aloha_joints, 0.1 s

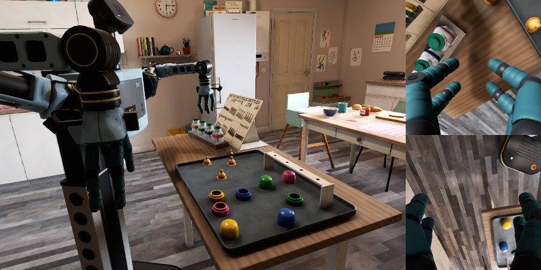R joints 46 124 -38 123 -64 88 80, 291 -449 293, 0 0 -100, -34 94 0, 112, tips 19 -66 131, 19 66 131, -19 66 131, -19 -66 131. L joints 71 113 -64 127 -83 92 -87, 299 460 239, 2 7 -100, -21 -98 -7, 36, tips 18 26 131, 19 -26 131, -19 -26 131, -19 26 131. Torso joints 732. Base. Camera 527 -804 492, -19 94 -29, 98 19 -5
[1.236, 1.978, -1.109, 2.212, -1.448, 1.612, -1.514, 0.32, 0.018, 0.026, 0.131, 0.019, -0.026, 0.131, -0.019, -0.026, 0.131, -0.019, 0.026, 0.131, 0.807, 2.159, -0.669, 2.149, -1.123, 1.535, 1.392, 1.00, 0.019, -0.066, 0.131, 0.019, 0.066, 0.131, -0.019, 0.066, 0.131, -0.019, -0.066, 0.131, 0.732, 0.000, 0.000, 0.000]

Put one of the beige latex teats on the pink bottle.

[1.322, 2.011, -1.216, 2.258, -1.416, 1.605, -1.555, 0.32, 0.018, 0.026, 0.131, 0.019, -0.026, 0.131, -0.019, -0.025, 0.131, -0.019, 0.025, 0.131, 0.808, 2.160, -0.669, 2.150, -1.123, 1.534, 1.392, 1.00, 0.019, -0.066, 0.131, 0.019, 0.066, 0.131, -0.019, 0.066, 0.131, -0.019, -0.066, 0.131, 0.732, 0.000, 0.000, 0.000]
